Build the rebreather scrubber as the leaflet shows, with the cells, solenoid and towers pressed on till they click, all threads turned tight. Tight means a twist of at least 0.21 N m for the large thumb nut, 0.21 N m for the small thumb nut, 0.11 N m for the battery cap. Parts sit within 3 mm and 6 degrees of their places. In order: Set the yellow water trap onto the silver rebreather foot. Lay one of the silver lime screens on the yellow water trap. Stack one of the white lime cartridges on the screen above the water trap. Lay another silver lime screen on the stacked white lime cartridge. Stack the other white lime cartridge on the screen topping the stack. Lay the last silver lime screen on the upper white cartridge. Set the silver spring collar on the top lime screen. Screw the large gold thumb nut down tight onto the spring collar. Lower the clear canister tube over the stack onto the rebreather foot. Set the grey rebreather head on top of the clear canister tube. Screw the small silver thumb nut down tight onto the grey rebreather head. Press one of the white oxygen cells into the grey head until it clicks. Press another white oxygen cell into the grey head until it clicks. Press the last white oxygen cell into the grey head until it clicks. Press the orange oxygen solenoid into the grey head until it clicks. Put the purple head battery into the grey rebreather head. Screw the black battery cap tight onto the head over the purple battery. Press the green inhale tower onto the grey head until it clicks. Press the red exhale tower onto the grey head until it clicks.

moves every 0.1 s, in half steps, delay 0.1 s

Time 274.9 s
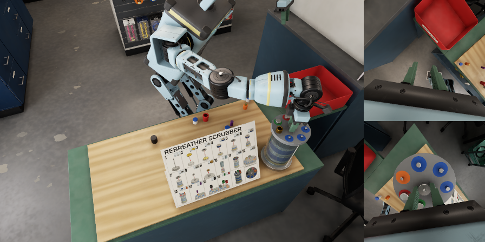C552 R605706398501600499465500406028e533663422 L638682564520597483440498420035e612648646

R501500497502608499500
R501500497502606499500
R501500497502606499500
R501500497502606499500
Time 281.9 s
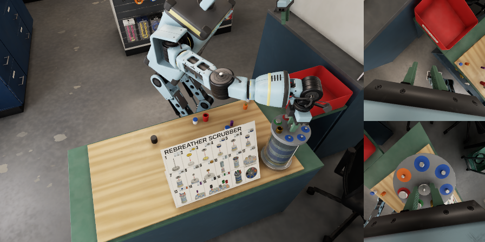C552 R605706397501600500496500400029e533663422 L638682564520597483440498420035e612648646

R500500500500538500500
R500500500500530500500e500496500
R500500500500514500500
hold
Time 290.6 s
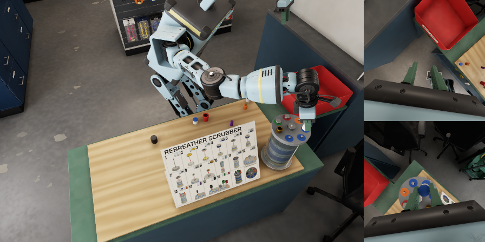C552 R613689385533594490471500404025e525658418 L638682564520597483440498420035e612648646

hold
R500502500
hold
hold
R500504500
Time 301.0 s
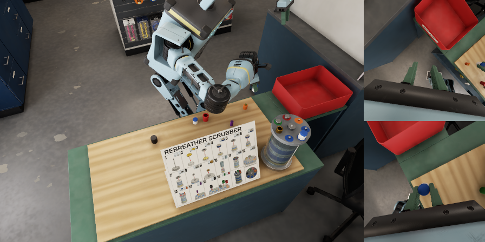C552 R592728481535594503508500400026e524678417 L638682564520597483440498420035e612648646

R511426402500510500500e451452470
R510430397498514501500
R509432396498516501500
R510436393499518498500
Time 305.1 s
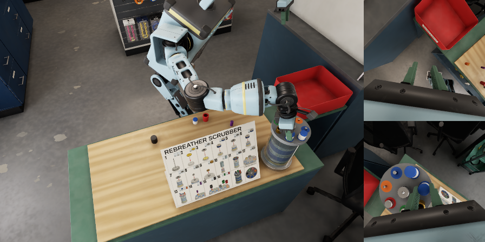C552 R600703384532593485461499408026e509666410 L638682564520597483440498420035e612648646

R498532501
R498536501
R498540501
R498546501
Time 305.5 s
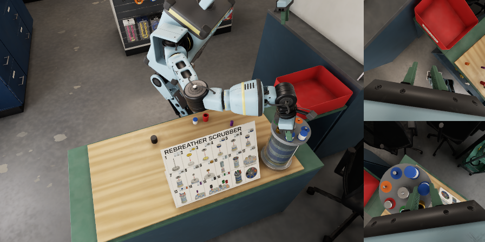C552 R600703384534593485461499408026e508667410 L637682564520597483440498420035e612648646

R498550501
R502502496501500502500
R502502496 L504502495
hold
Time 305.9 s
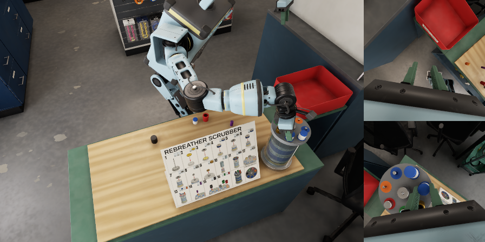C552 R600703384533593485461499408026e508667410 L638682564519597483440498420035e612648646

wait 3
R502500496
R502498496
hold
hold
R500500500500500500500
hold
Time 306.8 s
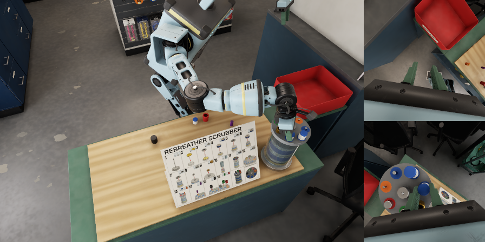C552 R600703384533593485461499408026e508667410 L638682564520597483440498420035e612648646

hold
hold
R502500499500500500518
R502498496
R502498496
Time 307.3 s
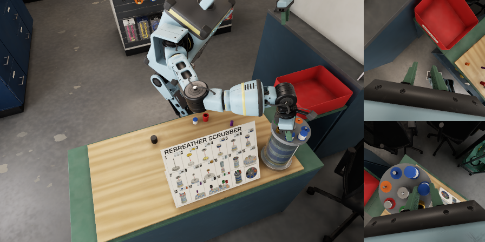C552 R600703384533593485461499408041e509667410 L638682564520597483440498420035e612648646

hold
R500498500499500498500
hold
hold
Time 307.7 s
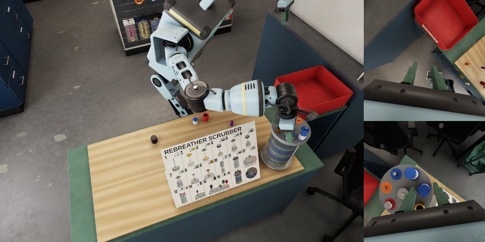C552 R600703384534593485461499408044e508667410 L638682564520597483440498420035e612648646

hold
R498470501 L492474491500500500510
R496438505 L482450476
R479420524501500502500 L461450448
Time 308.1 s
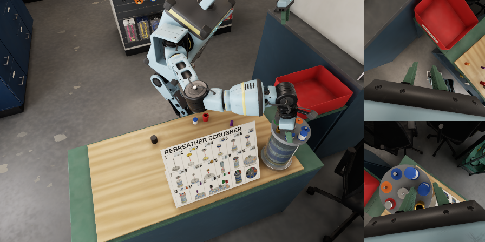C552 R600698384534593485461499408044e509664410 L637678562520597483440498420044e613645643

R460424546502500503500 L444468426
R439438567503500505500 L433486411e520452426
R428460583504498507500e443484489 L431502408500504500500e517454421
R421472591504498507500e441488490 L430512409499514498500e518468418
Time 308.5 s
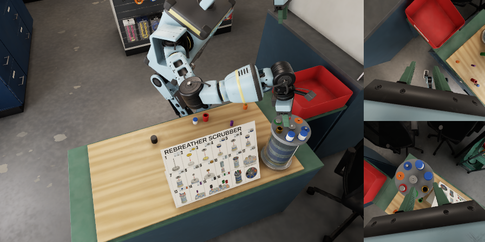C552 R590683395532594486461499408044e500660408 L625673546520597483439498420045e617635628

R420480594504498507500e445492492 L430520409497526499500e517480417
R420486594504498507500 L431524408497534499500e514486416
R424492592505498509500 L434526409496540498500e511492415
R430502584 L431528408496544498500e510500413
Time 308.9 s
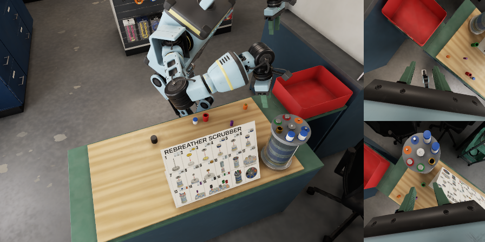C552 R573679415528595488463499407044e489658407 L609677526517596479425499434045e620632609

R440510569503500505500 L431528408495546499500e508506413
R458522547503500505500 L431530408495548499500e502508411
R478526526 L432528410495548499500e498512411
R491520512 L431530411495546499500e493518407
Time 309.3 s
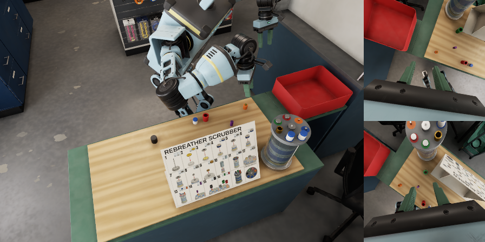C552 R562682428525596490463500407044e483659406 L594683506510595471406499465045e621633589

L432528412495542499500e488516410
L439524422496534500500
L449520435496526500500
L463516452497518499500
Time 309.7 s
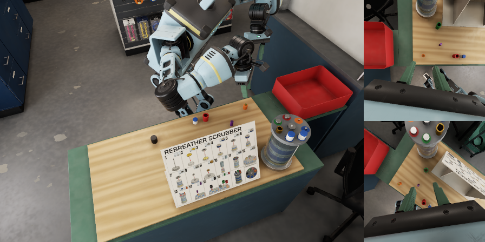C552 R562683429525596490463500407044e483659406 L582688489502594467400499491045e619636574

L474512467498510501500
L487506482498506501500
hold
hold
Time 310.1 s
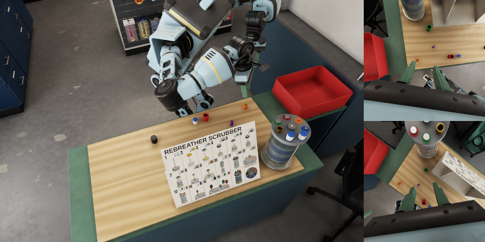C552 R562683429524596490463500407044e483660406 L575691481498594465400499501045e616639565

hold
L500500500
B500501495
B501502486
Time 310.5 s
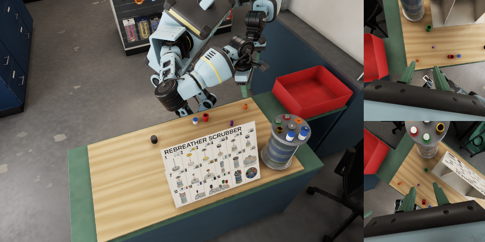C552 R561683429524596490462500407044e482660406 L575691481498594465400499501045e617639565

B501504476
B502506466
B502507458
B503509450
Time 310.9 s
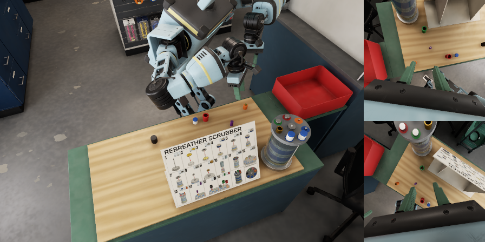C552 R551683425523596488454500411044e470660410 L570691476495594465401499511045e619639555

B503510442
B503511435
B504511430
B504512426
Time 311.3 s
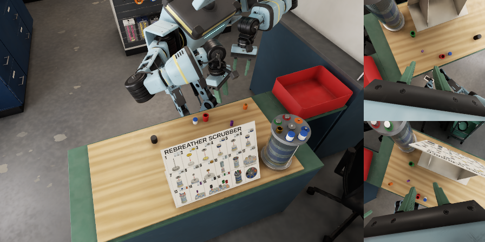C552 R529683421521596483437500422044e447660422 L557691467488594467405499530045e621639536

R500502500 B505513422
B505513421
B505513421
B504513421
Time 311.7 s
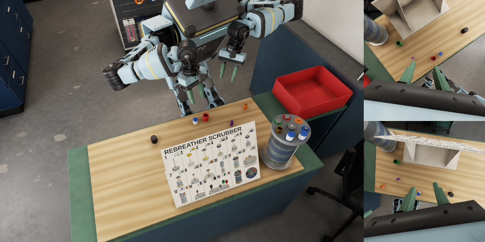C552 R505683421517596480423500437044e428660437 L543691460482594470413499549045e620639517

B504513422
B504512426
B504512431
B504511436
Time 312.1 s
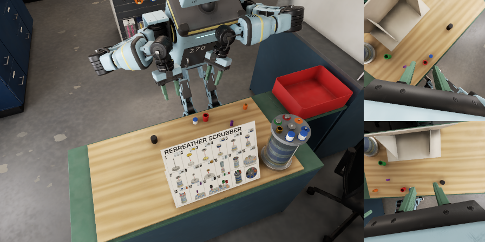C552 R476683429511596476409500459044e404660467 L522691456475594476428499570045e610639489

B503510442
B502508450
B502507458
B502505468
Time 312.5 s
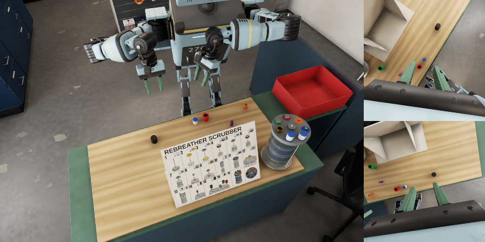C552 R460683437507596474404500474044e394660486 L510691457471594480440499580045e602639475

B501504477
B501502486
hold
hold
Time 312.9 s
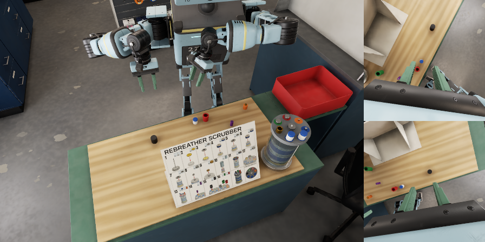C552 R456683439506596474402500478044e392660492 L506691457470594482444499583045e599639471

hold
hold
L500528502
L500560502
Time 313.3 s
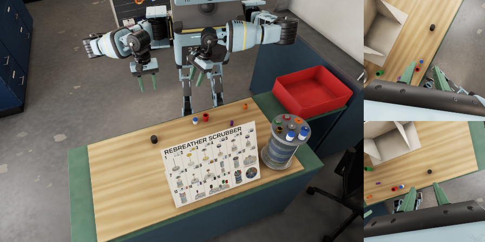C552 R456683439506596474402500478044e392660491 L506693457470594482444499583045e599640471

L500586502
L500600502e493542487
L500608502
L500608502
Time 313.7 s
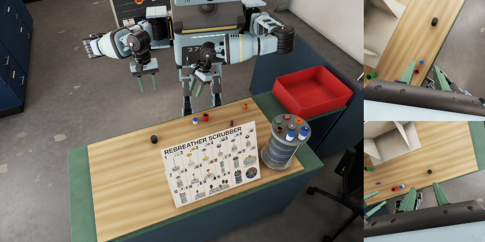C552 R456684439506596474402500478044e392660491 L506715457471594482444499583045e598650468

L502608502
L502610502500498500500e489562491
L500608502e482560495
L500604502e484560497
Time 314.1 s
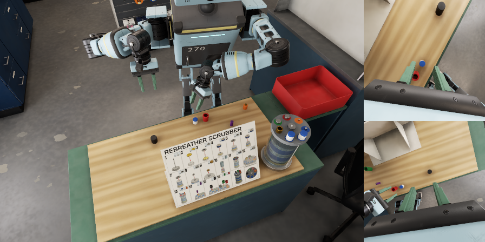C552 R456683439506596474402500478044e392659491 L506738458471594481443499582045e595664465

L500590502
L500566502
L500538500
L502522500
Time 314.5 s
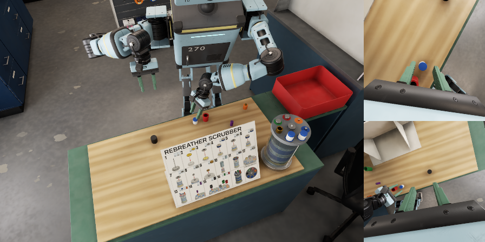C552 R456683439506596474402500478044e392660491 L506753458471594481443499582045e594672465

L500510500
hold
hold
hold
L502524500
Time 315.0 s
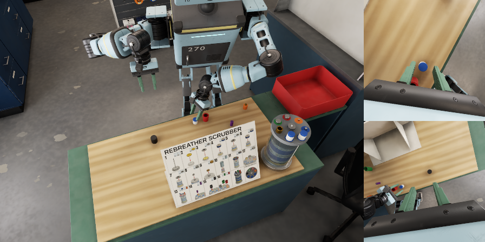C552 R456683439506596474402500478044e392660491 L506755458471594481443499582045e593675466

L504546500500500498500
L504548500e492526503
L500536500e492516501
L500522500
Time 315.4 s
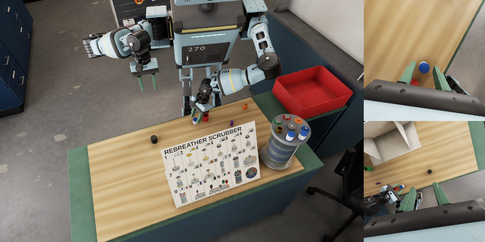C552 R456683439506596474402500478044e392660491 L507764458472594481443499582045e592680466

L500510500
hold
hold
hold
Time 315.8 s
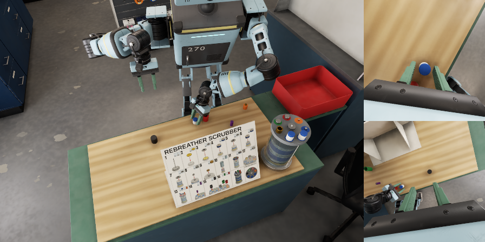C552 R456683439506596474402500478044e392660491 L507766458472594481443499582045e591681466

L500500500500500500473
hold
hold
hold
hold
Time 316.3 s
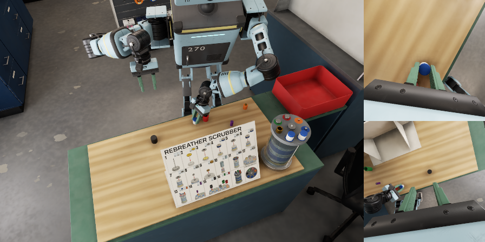C552 R456683439506596474402500478044e392660491 L507766458472594481443499582026e591681466

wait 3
L500468500
L502434500
L506404495e520434496
L515388491e530422498
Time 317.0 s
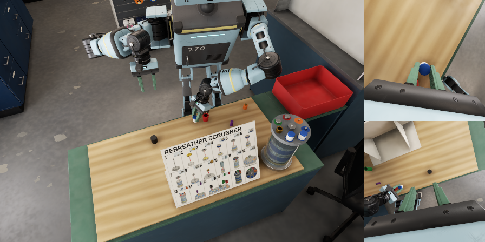C552 R456683439506596474402500478044e392660491 L507759458472594481443499582026e593677466

L527382484e540420505
L540388477e551424512
L555394468
L567404463
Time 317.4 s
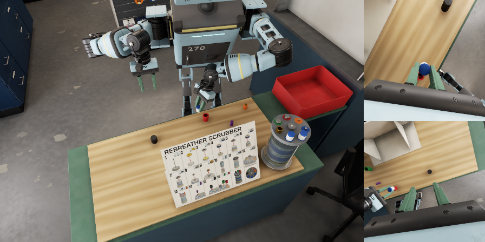C552 R456683439506596474402500478044e392659492 L513734455472594481443499582026e602659467

L576416456500496500500
L582424450500490500500
L591434447500484500500
L595442445500480500500e565472539
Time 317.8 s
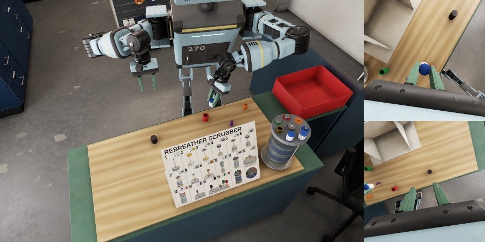C552 R456684439506596474402500478044e392659492 L532712444472594480439499580026e623649475

L599448442500476500500
L601454442500474498500
L603462440500474498500
L605466438500472500500
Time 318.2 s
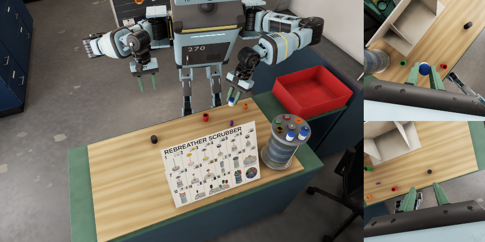C552 R456683439506596474402500478044e392660491 L554701432476594475426499567026e635646484

L605468440500470500500e536494531
L607470438500470500500e528492526
L605472438500470500500e520496520
L607474438498470498500e515500513
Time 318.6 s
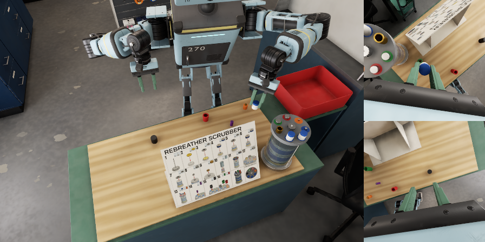C552 R456683439506596474402500478044e392660491 L574695420481594472415498552026e641646489

L607476440498472498500e509498509
L607474438500472500500
L607480438500474500500
L605486440498478498500
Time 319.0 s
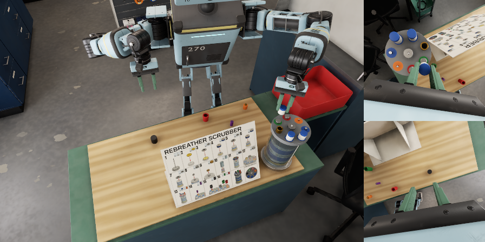C552 R456683439506596474402500478044e392660491 L598690407487594468405498532026e643645491

L586496451498484498500
L563504463500488500500
L536508477500492500500
L517510489
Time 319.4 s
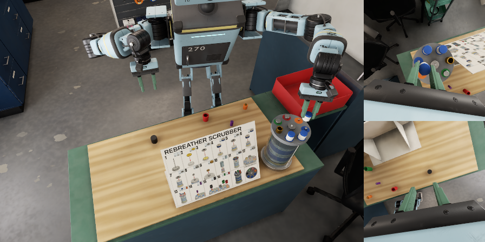C552 R456683439506596474402500478044e392660491 L619689396492594467402498519026e641648488

L506508496e500496502
hold
L498500500
hold
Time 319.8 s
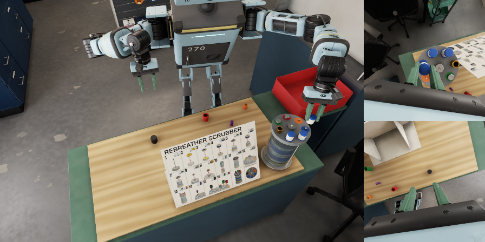C552 R456683439506596474402500478044e392660491 L620690395492594466402498518026e641647488

hold
hold
L500522500
L500542498
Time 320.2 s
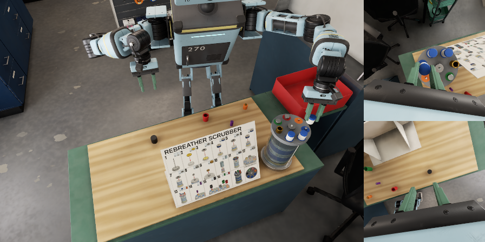C552 R456683439506596474402500478044e392660491 L620690395492594466402498518026e641648488

L500542498
L500528500
L500518500500500498500
L500510500
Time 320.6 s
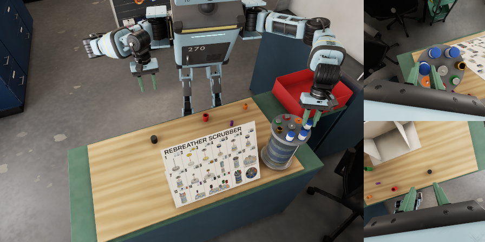C552 R456683439506596474402500478044e392660491 L620699395493594467402499518026e642652488

L498504500
hold
hold
L500502500
L500506500
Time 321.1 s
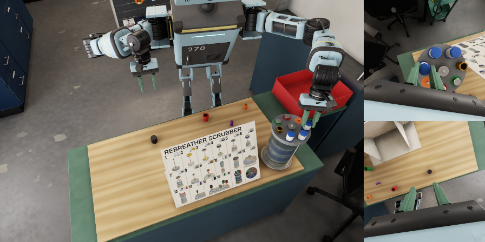C552 R456683439506596474402500478044e392660491 L620700395493594467402499518026e642652487

L500508500
L500510500
L500512500
L500512500
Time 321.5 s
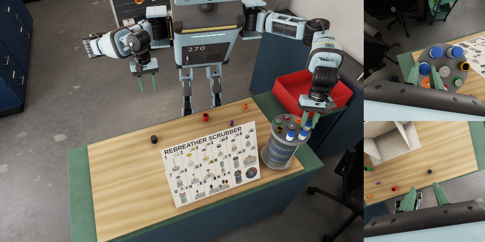C552 R456683439506596474402500478044e392660491 L620702395493594467402499518026e642653487

L500510500
L500512500
L500516500
L500522500
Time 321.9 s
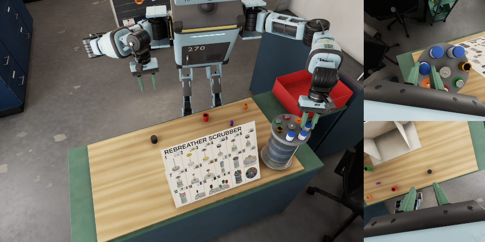C552 R456683439506596474402500478044e392660491 L620702395493594466402499518026e642653488

L500526500
L500532500
L500534500
L498540500504500500500
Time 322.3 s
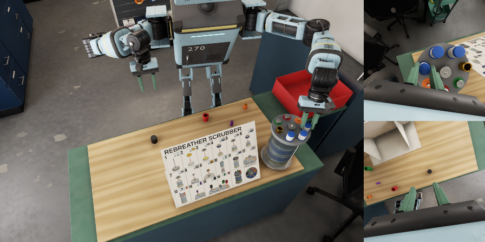C552 R456683440506596474402500478044e392660491 L620702395493593465402499518026e642654488

L498544500
L502504496500500500500
L500504498504500500500
hold
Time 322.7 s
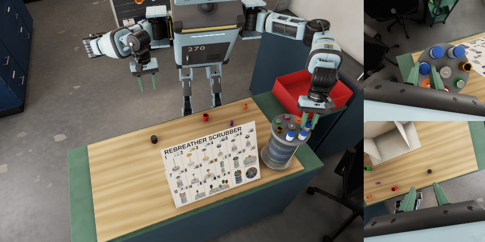C552 R456684439506596474402500478044e392660491 L620703395493593465402499518026e643654488

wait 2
R500502498
L498502498502500500500
L498502500504500500500
L498500500
